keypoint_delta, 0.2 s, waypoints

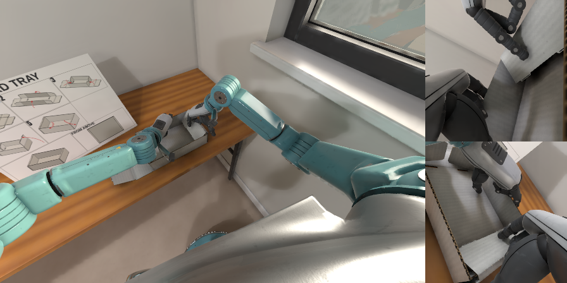R -47 473 394, 7 100 -4, -87 8 49, 69, tips 15 -10 123, 16 104 124, 6 44 74. L -194 494 419, -19 84 51, -30 44 -85, 54, tips 3 -1 123, 12 -95 125, 6 -43 74. Base. Camera 527, 0 82 57, 100 0 0

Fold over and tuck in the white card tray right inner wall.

R492504517499499501506500496t500500500i499498501m500500500 L499516499504499506501501498t513500501i503505501m500500499 B500500500
